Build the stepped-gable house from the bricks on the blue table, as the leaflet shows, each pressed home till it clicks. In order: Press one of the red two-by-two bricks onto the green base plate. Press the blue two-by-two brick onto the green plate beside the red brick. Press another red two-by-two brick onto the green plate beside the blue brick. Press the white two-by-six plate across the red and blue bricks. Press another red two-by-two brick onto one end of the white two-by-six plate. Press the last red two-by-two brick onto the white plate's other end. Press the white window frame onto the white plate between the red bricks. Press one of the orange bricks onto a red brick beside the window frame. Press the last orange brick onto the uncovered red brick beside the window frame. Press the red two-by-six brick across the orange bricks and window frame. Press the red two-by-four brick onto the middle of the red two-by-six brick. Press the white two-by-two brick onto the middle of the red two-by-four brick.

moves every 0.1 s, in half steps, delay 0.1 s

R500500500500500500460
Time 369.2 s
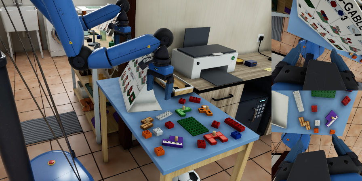C527 R527607452500600500564500423094e450569451 L485591557500600500564500423094e409555542

R514500509500490500460 L487506506
R531498523500476500460 L463516516
R547502536500460500462 L437530528
R557508544500448500500 L414538535
R551522540500444500500 L398542535
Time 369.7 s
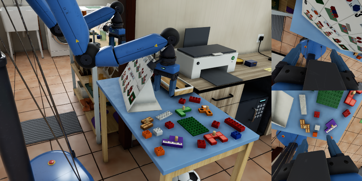C527 R536608458500600500580500440054e456567452 L474596561500600500564500423094e402560543

R538542531500444500500 L390540532
R526556520502442499500 L385534526
R518564511502440499500 L381528519
R512568508500442497500 L380520512
R508570506500442497500 L378514506
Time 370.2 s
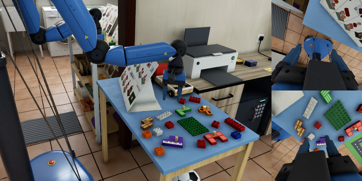C527 R544622465499600500600501493052e465563455 L443605569501600500564499423094e375570540

R504572505502442499500 L378508497
R503574503502442499500 L378502487
R503570500499450498500 L382494480
R502560499499460498500 L388488475
R500548500502472499500 L400486473
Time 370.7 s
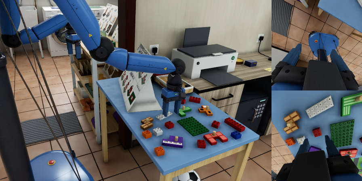C527 R546642466500600500590501543052e469561456 L409606566501600500564499423094e347571526

R500538500502484499500 L414484471
R500524500 L428482472
R500508500 L439484476
L453486480
R500500500 L464488483
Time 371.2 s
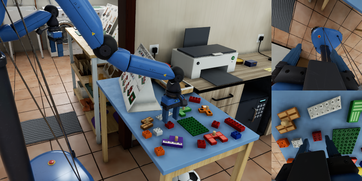C527 R546649466500600500585500553052e473560456 L388601559500600500564500423094e330565510

L478492490
L492498497
hold
hold
R500502500
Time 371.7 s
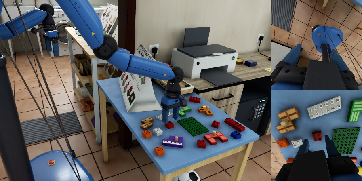C527 R546649466500600500585500553052e473560456 L384600557500600500564500423094e327562505

R501518502
R503534503
R501532502498502501500
R500522500498502501460
R500512500500500500460
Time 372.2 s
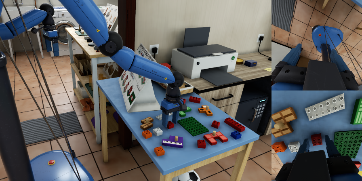C527 R546655466499600500585501552052e478556457 L384600557500600500564500423094e327562505

R500506500502500499460
hold
R500500500500500500460
R498500501500500500465
hold
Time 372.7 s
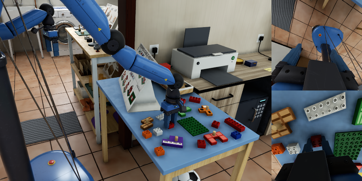C527 R546657466500600500585500552031e480555457 L384600557500600500564500423094e327562505

hold
hold
R500480500
R500458500
R499444498
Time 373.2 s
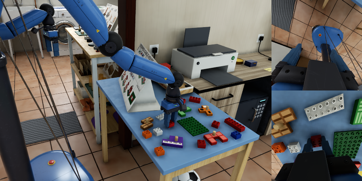C527 R546654466500600500585500552031e477556457 L384600557500600500564500423094e327562505

R499438498
R499444498
R500454500
R500464500
R500472500
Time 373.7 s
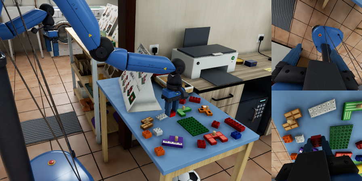C527 R546639466500600500585500552031e469561456 L384600557500600500564500423094e327562505

R500484500
hold
hold
hold
B501499500
B506494501
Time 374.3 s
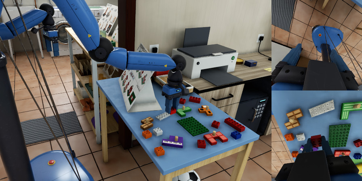C527 R546636466500600500585500552031e468562456 L384600557500600500564500423094e327562505

R500500500 B512488501
B518481502
B524476502
L507498499 B529471503
B532467503
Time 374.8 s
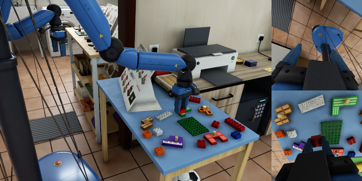C527 R559636466500600500585500552031e479562455 L397600556500600500565500424094e338562504

B535464503
B537463503
B538462504
B538461504
B537462504
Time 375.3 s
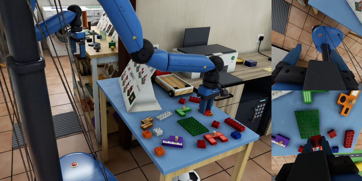C527 R588636466500600500584500554030e508562454 L425600553500600500566500425094e366562501

B535465503
B532468503
B528472503
B523476503
B517482502
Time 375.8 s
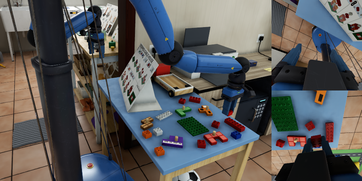C527 R614637466500600500584500555030e535562453 L450600552500600500567500425094e392562498

B511488501
B506494500
L494500500
hold
hold
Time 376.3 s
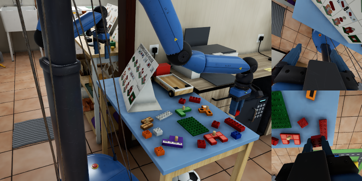C527 R620637466500600500584500555030e543562453 L455600551500600500567500426094e400562497

hold
hold
R476502497500502500500
R447500493500504500500
R417498490500506500500
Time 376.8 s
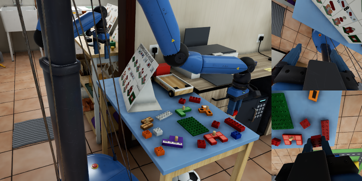C527 R616637466500600500584500554030e540563453 L456600551500600500567500426094e400562497

R394498488500508500500
R387502489500508500500
R392506488501508502500
R407516488500508503500
R423526490498508501500
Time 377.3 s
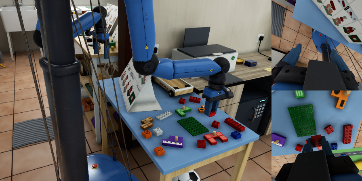C527 R588637463500600501588499548030e512571448 L455600551500600500567500426094e400562497

R444536493500506500500
R462542496501504502500
R480540499
R494532500
R500516500
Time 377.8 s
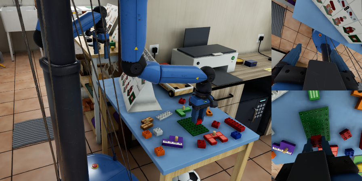C527 R577647461499600500590500544030e500572446 L455600551500600500567500426094e400562497

R500504500
hold
hold
hold
hold
R507502496500502500500
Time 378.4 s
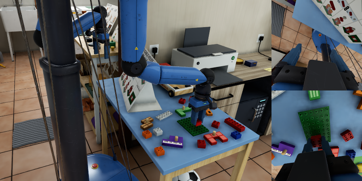C527 R577649461499600500590500544030e501572446 L455600551500600500567500426094e400562497

R513508494
R509518495
R503526497
R500520500
R500508500
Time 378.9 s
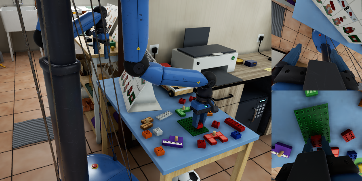C527 R579652460499600500590501543030e503572446 L455600551500600500567500426094e400562497

R500504500
hold
R500504500
R500506500
R500510500
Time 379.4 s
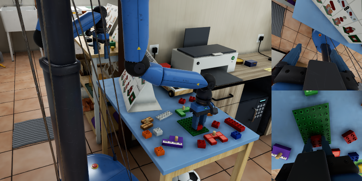C527 R579654460499600500590500543030e504572446 L455600551500600500567500426094e400562497

R500512500
R500516500
R500516500
hold
hold
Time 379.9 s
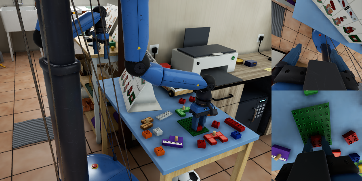C527 R579655460500600501590500543030e504572446 L455600551500600500567500426094e400562497

R500508500
R500502500
hold
hold
hold
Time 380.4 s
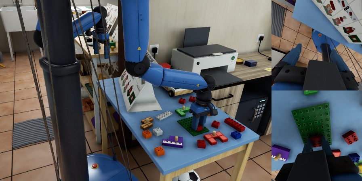C527 R579655461500600501590500543030e504572446 L455600551500600500567500426094e400562497

R500500500500500500500
hold
hold
hold
R500500500500500500522
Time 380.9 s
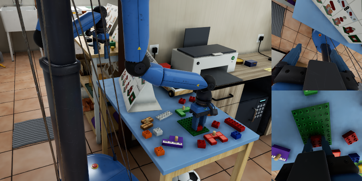C527 R579655461500600501590500543030e504572446 L455600551500600500567500426094e400562497

hold
hold
hold
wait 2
R500498500
R499480498
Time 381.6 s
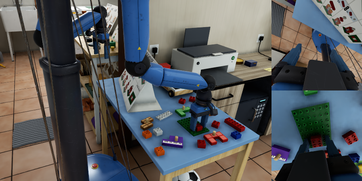C527 R579655461500600501590500543052e504572446 L455600551500600500567500426094e400562497

R499460498
R512458495
R532466491
R566478485
R595488478497502500500
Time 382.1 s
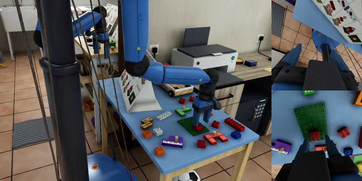C527 R582647459500600501590500543052e505572446 L455600551500600500567500426094e400562497

R605494475
R600498474500500500500
R588500476
R575502480
R563506485
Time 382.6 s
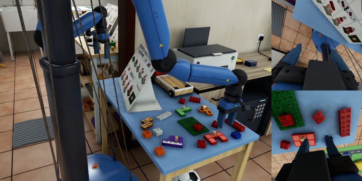C527 R608646453499600500590500543052e531567448 L455600551500600500567500426094e400562497

R552510487
R533518492499500498500
R516524497
R504516499
R500504500
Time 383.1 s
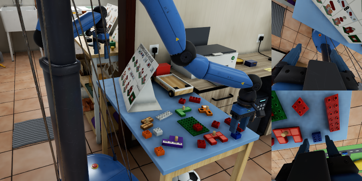C527 R620650450500600500590500543052e547560447 L455600551500600500567500426094e400562497

hold
hold
R500514500500498500500
R500526500500496500500
R500526500
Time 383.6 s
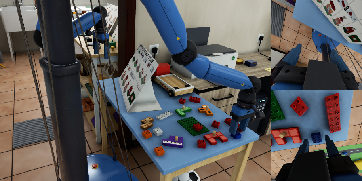C527 R620652450500600500590500543052e548559447 L455600551500600500567500426094e400562497

R499520498500500500460
R500510500502500499460
R498506501502500499460
hold
R500500500500500500460
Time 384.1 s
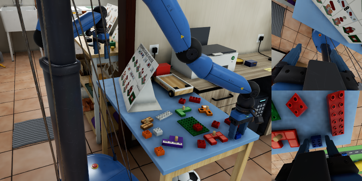C527 R620657450500600500590499544048e551558447 L455600551500600500567500426094e400562497

R500500500498500501466
hold
R500500500500500500500
hold
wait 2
R497476500
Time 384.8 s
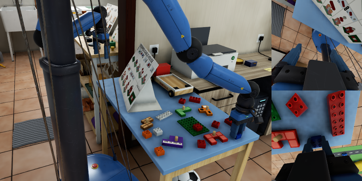C527 R620657450500600500590500544030e551557447 L455600551500600500567500426094e400562497

R490454504
R466450513
R443454523
R417468533
R399480540
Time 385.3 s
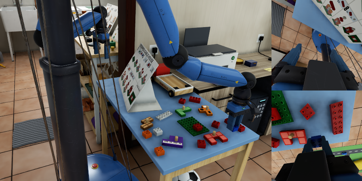C527 R614647452501600500590500544030e537565448 L455600551500600500567500426094e400562497

R396492542500502500500
R402500540
R412504536
R424504532
R437506525
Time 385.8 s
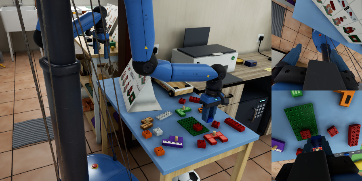C527 R587644463501600499590499543030e509572447 L455600551500600500567500426094e400562497

R449512521501500502500
R465518515
R481520509
R493512504
hold
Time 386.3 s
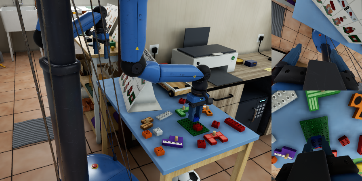C527 R575648469501600500590500543030e500572445 L455600551500600500567500426094e400562497

hold
hold
R502504499
R503508500
R503516500500498500500
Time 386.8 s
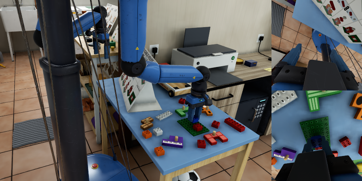C527 R575649468500600500590500543030e500572445 L455600551500600500567500426094e400562497

R502524499
R502520499
R502510499
R500504497
R499504498
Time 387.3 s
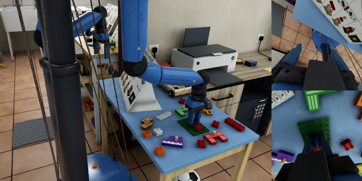C527 R575654468500600500590500544030e502572446 L455600551500600500567500426094e400562497

R500506500
R500506500
R500508500
R500512500
R500516500
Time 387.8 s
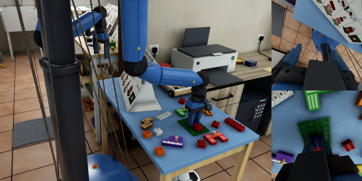C527 R575655468500600500590500544030e502572446 L455600551500600500567500426094e400562497

R500516500
hold
hold
R500508500
R500502500
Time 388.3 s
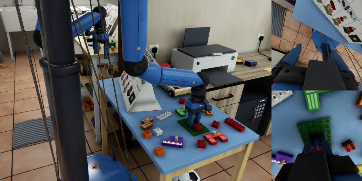C527 R575655468501600500590499544030e503572446 L455600551500600500567500426094e400562497

hold
hold
R497500500
hold
hold
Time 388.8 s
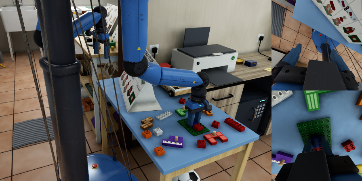C527 R575655468501600500590500544030e502572446 L455600551500600500567500426094e400562497

hold
R500500500500500500522
hold
hold
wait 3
R500494500
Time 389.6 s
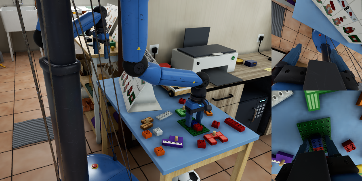C527 R575655468501600500590500544052e502572446 L455600551500600500567500426094e400562497

R500472500
R506456500500498500500
R518458500500492500500
R538468501500482500500
R565482505500468500500
